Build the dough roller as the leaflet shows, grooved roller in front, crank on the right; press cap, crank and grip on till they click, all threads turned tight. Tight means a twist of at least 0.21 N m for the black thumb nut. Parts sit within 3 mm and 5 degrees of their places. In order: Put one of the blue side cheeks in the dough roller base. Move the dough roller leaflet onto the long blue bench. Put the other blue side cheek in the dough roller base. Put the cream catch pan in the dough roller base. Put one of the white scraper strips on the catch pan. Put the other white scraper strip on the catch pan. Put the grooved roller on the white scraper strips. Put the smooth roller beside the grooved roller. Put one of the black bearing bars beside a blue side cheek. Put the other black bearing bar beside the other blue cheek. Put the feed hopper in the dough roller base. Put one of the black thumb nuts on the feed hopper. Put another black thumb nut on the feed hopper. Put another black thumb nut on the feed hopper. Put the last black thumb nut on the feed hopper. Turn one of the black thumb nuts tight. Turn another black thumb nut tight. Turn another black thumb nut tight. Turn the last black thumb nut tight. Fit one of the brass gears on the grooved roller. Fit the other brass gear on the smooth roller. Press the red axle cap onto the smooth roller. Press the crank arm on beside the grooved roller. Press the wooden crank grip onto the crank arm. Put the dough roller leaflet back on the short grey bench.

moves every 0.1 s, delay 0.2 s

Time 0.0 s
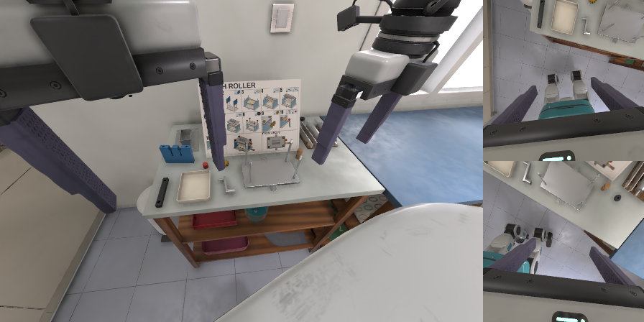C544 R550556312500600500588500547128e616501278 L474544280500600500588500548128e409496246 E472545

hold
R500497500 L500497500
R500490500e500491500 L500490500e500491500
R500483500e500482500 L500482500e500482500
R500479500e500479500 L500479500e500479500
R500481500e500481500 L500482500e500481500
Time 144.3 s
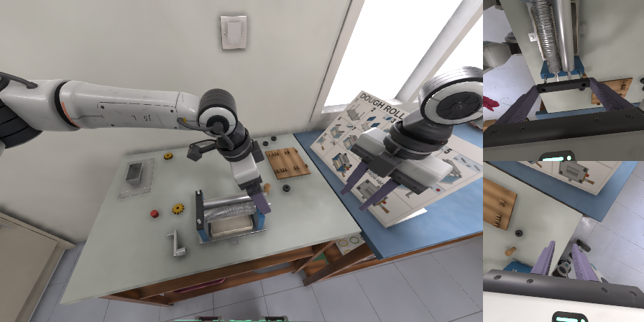C546 R569592301500600501550500413040e628530255 L510598312533594507478500598119e414526294 E500546

L499508500
L499506500
L500504500
L500502500
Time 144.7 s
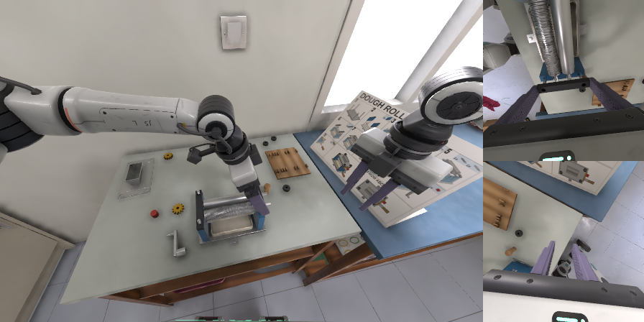C546 R569592301500600501550500413040e628530255 L510601312534594507479500598119e413528294 E500546

L500501500
hold
hold
L500502500
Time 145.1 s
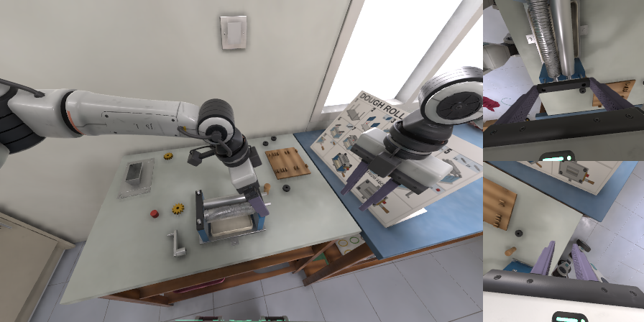C546 R569592301500600501550500413040e628530255 L509602312534594507479500598119e413529294 E500546

L500505500
L500506500
L500506500
hold
hold
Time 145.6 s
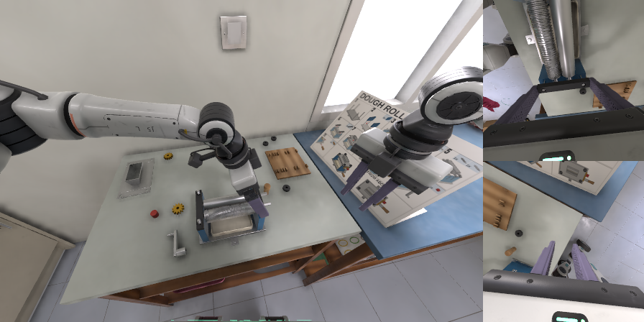C546 R569592301500600501550500413040e628530255 L509604312534594507479500598119e413530294 E500546

hold
L500504500
L500507500
L500508500
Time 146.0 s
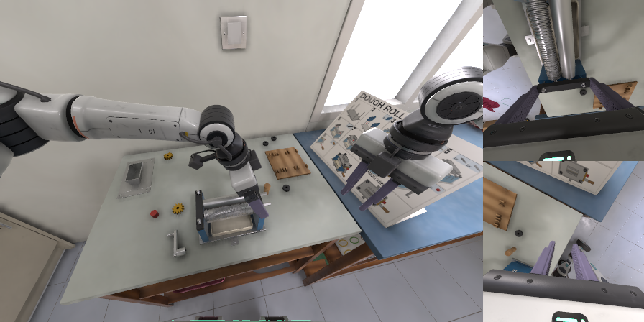C546 R569592301500600501550500413040e628530255 L509605312534594507479500598119e413530295 E500546

L501507500
L501505500
hold
L499502500501500500500
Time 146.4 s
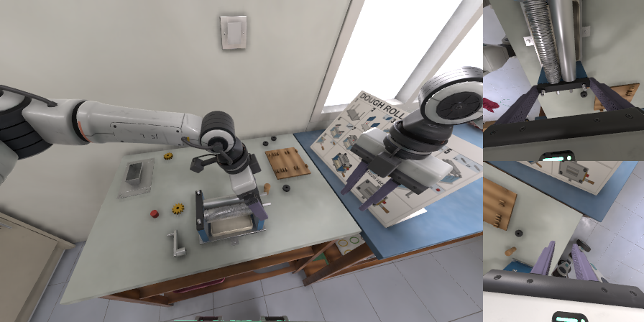C546 R569592301500600501550500413040e628530255 L510608312534594507479501598119e414532295 E500546

hold
hold
L500502500500500501510
hold
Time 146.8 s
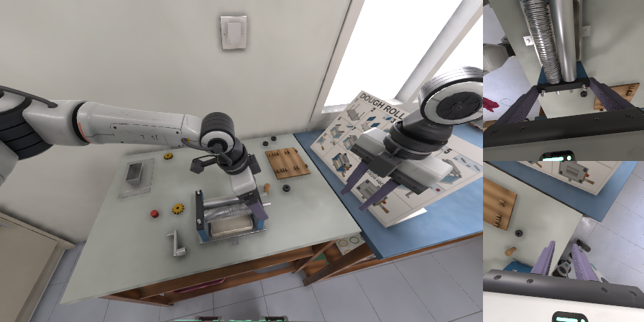C546 R569592301500600501550501413040e628530255 L510608312534594507479500598119e413532295 E500546

hold
hold
L499499500
L497494500
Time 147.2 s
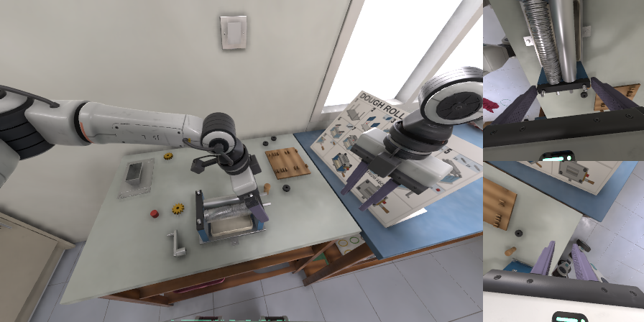C546 R569592301500600501550500413040e628530255 L510608312534594507479500598128e414532295 E500546

L496489499
L496487499
L496488499
L497493499
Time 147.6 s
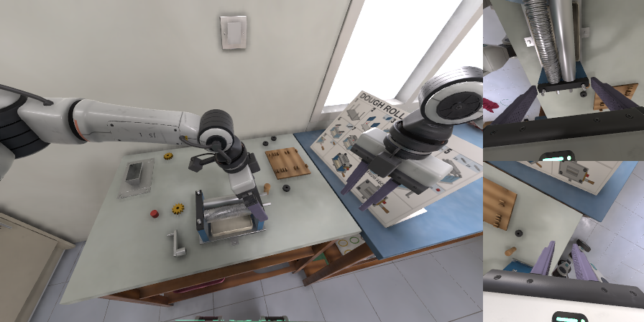C546 R569592301500600501550500413040e628530255 L508605312534594507479500598128e412530294 E500546

L499498500
hold
hold
L495498502499497500500
L487496504498493500484
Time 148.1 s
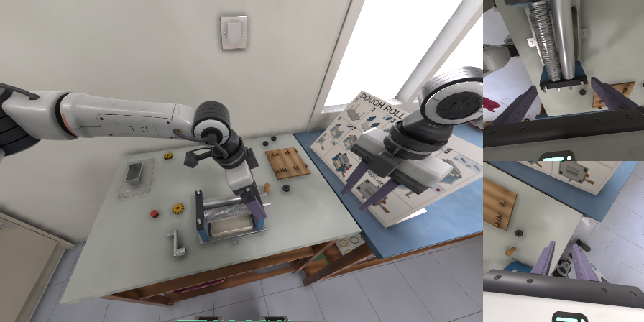C546 R569592301500600501550500413040e628530255 L508603311534594507479500598128e411529294 E500546

L474497508494483500500
L461499512490473501500e474495488
L451502516488466502500e471495485
L447504518487461502500e472498484
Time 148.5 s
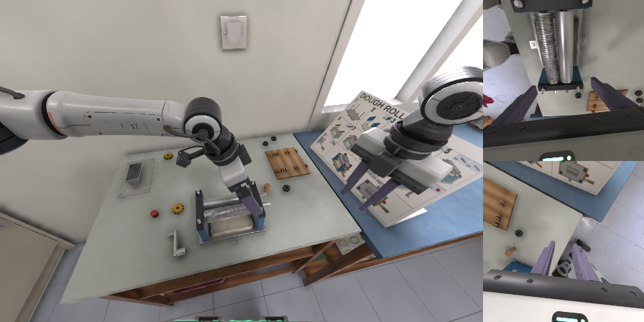C546 R569592301500600501550501413040e628530255 L499601314532594507460507591127e403528290 E500546

L447505519487460502500
L447505518488460503500
L447505518489459503500
L447505519489459503500
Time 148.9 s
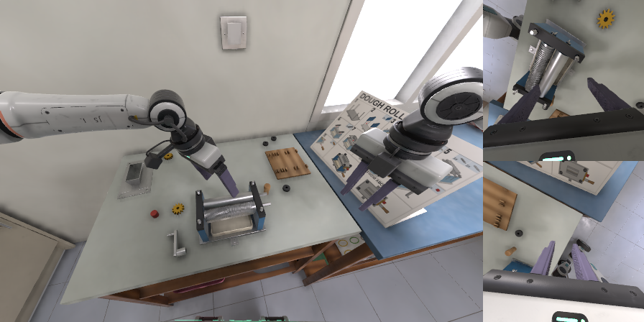C546 R569592301500600501550501413040e628530255 L476603322526596506416520550112e391528283 E500546

L446506519490459503500
L447506519491459504500e488496488
L447506518492459504500
L447505519493459504500
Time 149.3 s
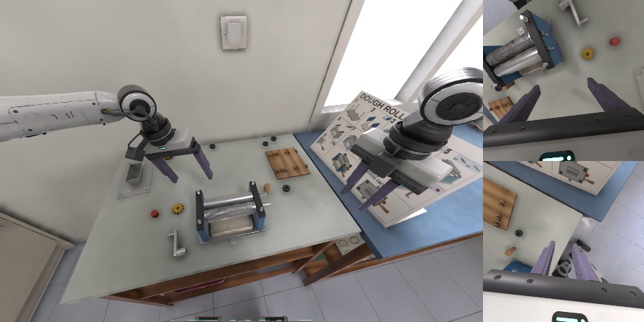C546 R569592301500600501550500413040e628531255 L452606330519598504403519487112e384528276 E500546

L446505519493458504500
L447506518494458504500
L447506518495459504500
L447507518496458504500
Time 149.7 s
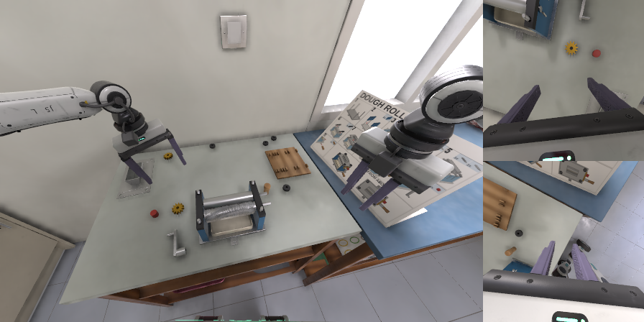C546 R569591301500600501550501413040e628530255 L428607338512599502431510428112e381528273 E500546

L447507519496458505500
L448508519497459505500e507502508
L454511517498464504500e509503510
L461514514499470504500
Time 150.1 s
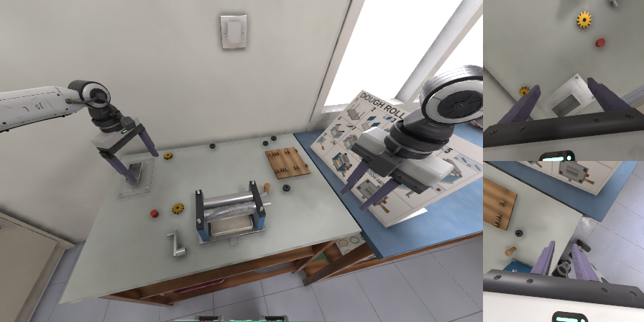C546 R569591301500600501550501413040e628530255 L404610346505600500488501401112e382530275 E500546

L475513509500481503500
L488511505501492502500
L496506502
L499502501500500501500
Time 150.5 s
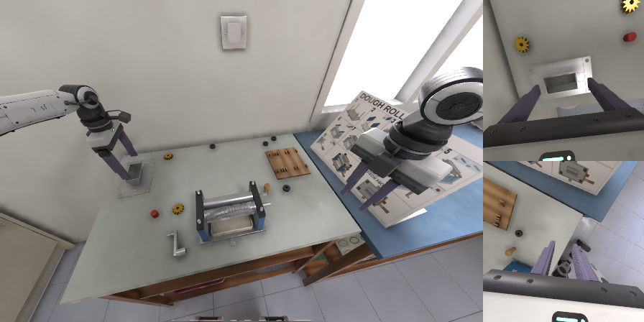C546 R569592301500600501550500413040e628530255 L389616351501600499527499404112e385533278 E500546

L500500500
hold
L500501500
L501507501
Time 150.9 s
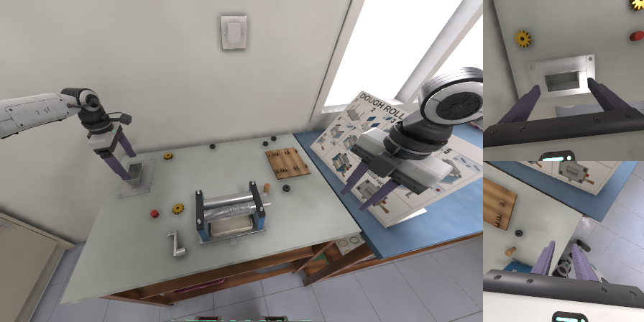C546 R569592301500600501550500413040e628530255 L388618351500600500528500404112e385533278 E500546

L501515502
L501523502501501500500
L501528501
L500523501
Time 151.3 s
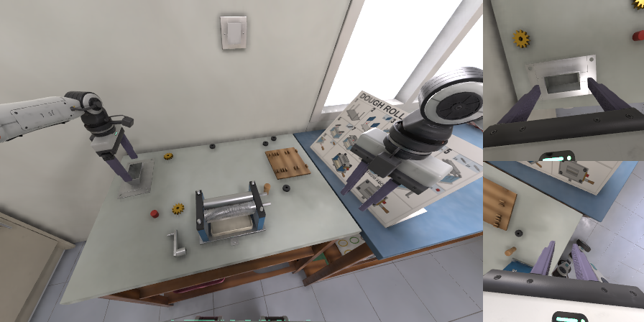C546 R569592301500600501550500413040e628530255 L389622352500600500528500404112e386536279 E500546

L500514501
L500506500
hold
hold
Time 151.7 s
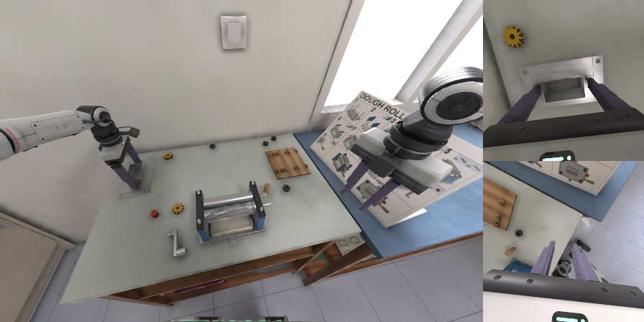C546 R569592301500600501550500413040e628530255 L389631352500600500527500404112e388540280 E500546

L500500500
L500500500500500500460
L500500500500500500460
L500500500500500500460
L500500500500500500460
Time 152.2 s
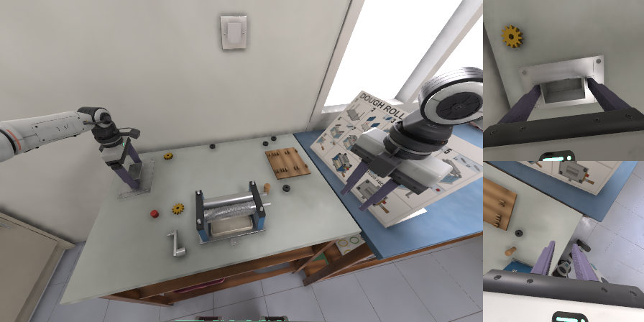C546 R569592301500600501550500413040e628530255 L389631352500600501527501404110e388540280 E500546

L500500500500500500490
L500500500500500500490
L500500500500500500490
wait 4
L501494499
L504486498500502500500
L510473496500507500500
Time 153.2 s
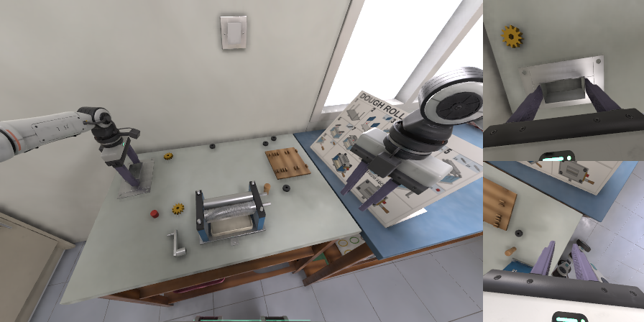C546 R569592301500600501550500413040e628530255 L389631352500600500527500404091e387539280 E500546

L517462493500512500500
L523455490500517500500
L529454486499520500500
L535458484499522499500
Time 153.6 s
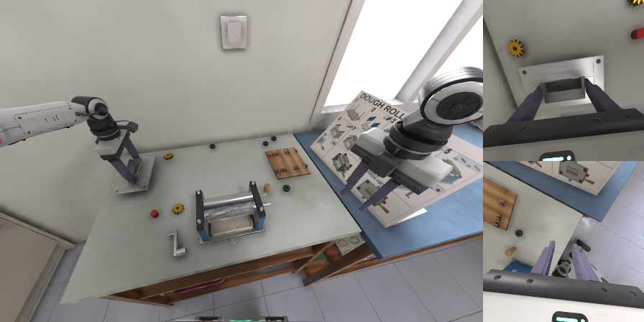C546 R569592301500600501550500413040e628530255 L394618350500600501513501401091e383531276 E500546

L539463482499522499500
L544469480499522500500e501483497
L547476478499522500500e504484500
L550483477499523500500e506489503
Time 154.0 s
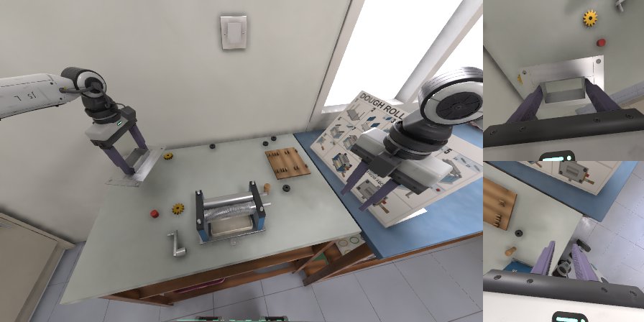C546 R569592301500600501550500413040e628530255 L410600342500600501480501402091e382523273 E500546

L552488477499523499500e509491506
L552492476499522499500
L552495476500522499500
L552498476500522500500
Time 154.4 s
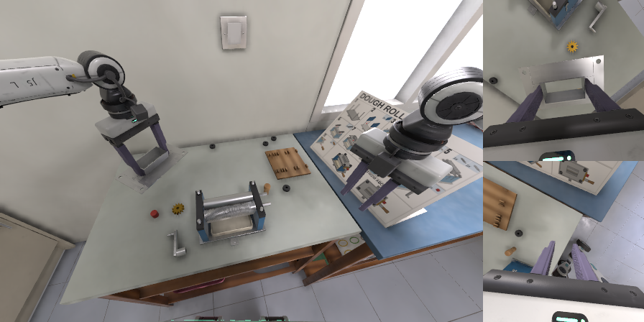C546 R569592301500600501550500413040e628530255 L433593332500600500447500415091e386518276 E500546

L553499476499522500500
L553500476499522499500
L553500476500522499500e528494517
L552499476500522499500e532493517
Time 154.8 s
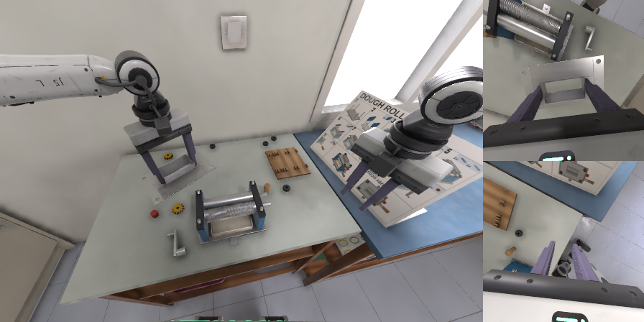C546 R569592301500600501550500413040e628530255 L456592321499600500421499438091e395517283 E500546

L551500477499521499500e535497517
L545506479499519499500e533501515
L536510483500515499500
L523510489500509499500
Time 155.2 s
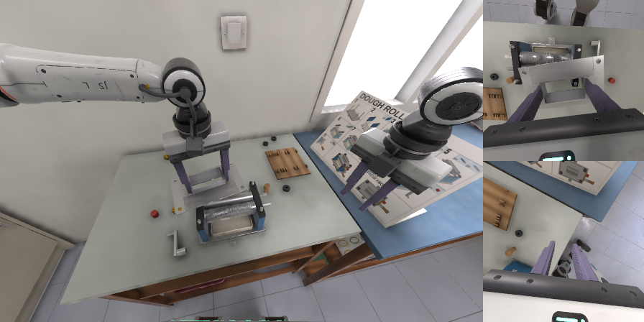C546 R569592301500600501550500413040e628530255 L479593311500600499405499467091e410515290 E500546

L511508495500504500500
L503505499
hold
hold
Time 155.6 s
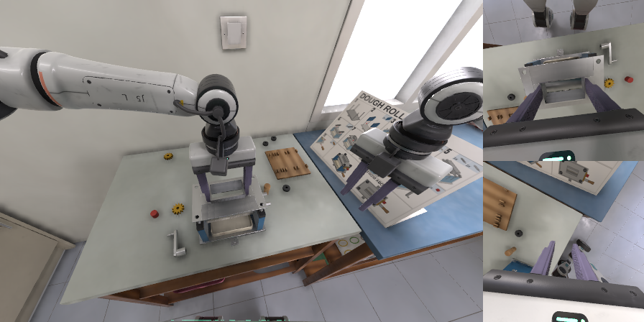C546 R569592301500600501550500413040e628530255 L488597307500600499402499479091e416517293 E500546

hold
hold
L500501499
L500504499501500499500
L499507499
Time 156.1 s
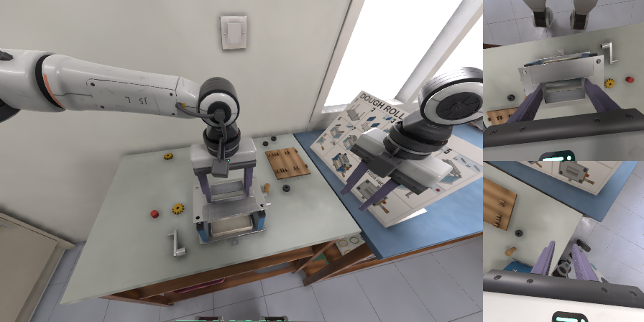C546 R569592301500600501550500413040e628530255 L488598307500600499402500479091e416517293 E500546

L499507499
L500505500
L500503500
L500502500
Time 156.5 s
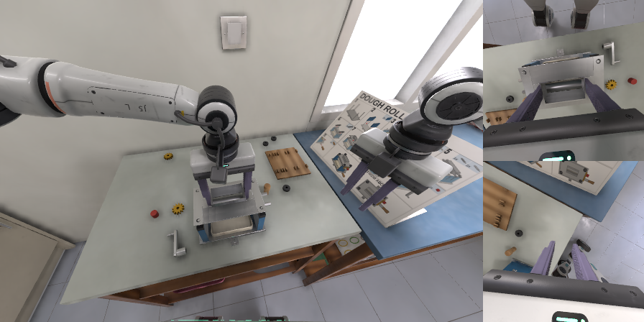C546 R569592301500600501550500413040e628530255 L488601307501600500402501479091e415518293 E500546

hold
hold
hold
L500502500
L500505500
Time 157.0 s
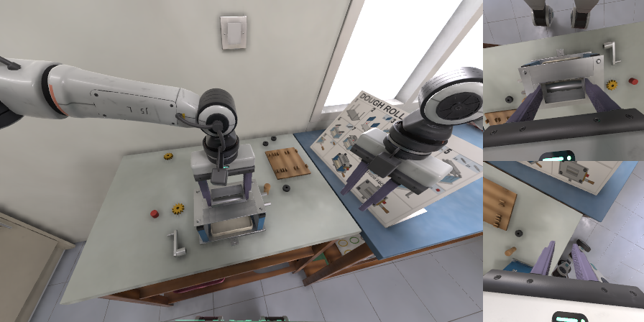C546 R569592301500600501550500413040e628530255 L488601307501600500402501479091e415519293 E500546

L500506499
L500506499
L500504500
hold
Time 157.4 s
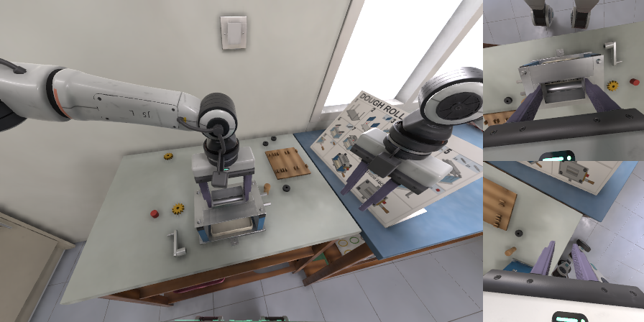C546 R569592301500600501550500413040e628530255 L488604307501600500402501479091e415520293 E500546

hold
L500502500500500500512
hold
hold
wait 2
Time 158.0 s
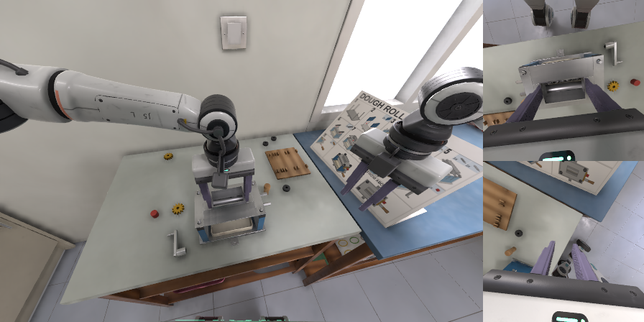C546 R569592301500600501550500413040e628530255 L488604307501600500402501479103e415520294 E500546

hold
L500495500
L500487501
L500481500
L500479500
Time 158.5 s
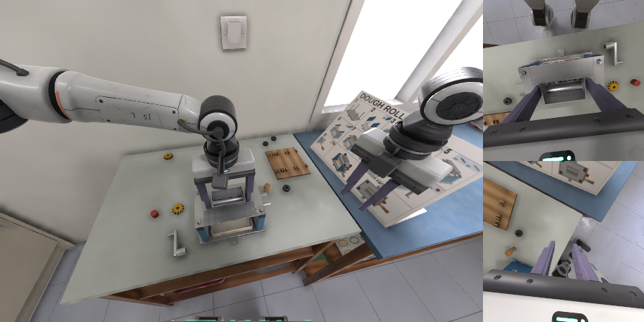C546 R569592301500600501550500413040e628530255 L488603307501600500402501479103e415519293 E500546

L500484500
L500493500
hold
L500500500
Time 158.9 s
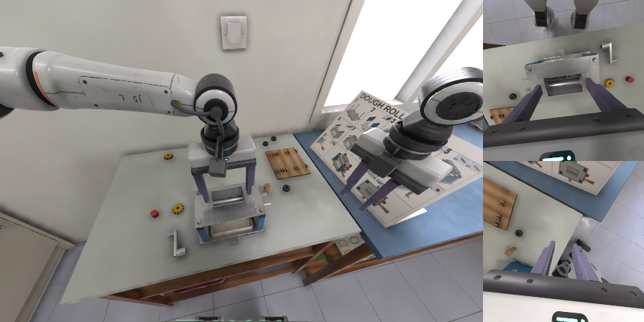C546 R569592301500600501550500413040e628530255 L488595307501600500402501479103e415516292 E500546

hold
R498502502 L498499500
R494505507500502500500 L494496500
R487510516500504500503 L484493499500500500460
R479518526500506500500 L470493497500500500460
